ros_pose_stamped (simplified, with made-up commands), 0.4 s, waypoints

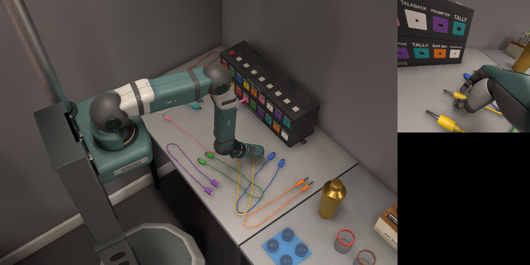R 574 -20 17, 26 36 -89, 80 -60 0, 13, tips 15 27 124, 16 66 126, 6 43 74. Base. Camera -37 -884 1497, 24 57 -78, 89 -46 -6
pose: {position: {x: 0.5738, y: -0.0198, z: 0.0172}, orientation: {x: -0.870, y: -0.436, z: -0.205, w: 0.104}}
gripper: {position: 0.0127}
thumb: {thumb_x: 0.0153, thumb_y: 0.0271, thumb_z: 0.1243}
index: {index_x: 0.0156, index_y: 0.0663, index_z: 0.1256}
middle: {middle_x: 0.0061, middle_y: 0.0434, middle_z: 0.0744}
base: {forward: 0.0000, left: 0.0000, turn_left: 0.000}

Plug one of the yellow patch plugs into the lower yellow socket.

pose: {position: {x: 0.5738, y: -0.0198, z: 0.0132}, orientation: {x: -0.871, y: -0.436, z: -0.203, w: 0.103}}
gripper: {position: 0.0000}
thumb: {thumb_x: 0.0149, thumb_y: 0.0356, thumb_z: 0.1246}
index: {index_x: 0.0157, index_y: 0.0569, index_z: 0.1258}
middle: {middle_x: 0.0060, middle_y: 0.0434, middle_z: 0.0743}
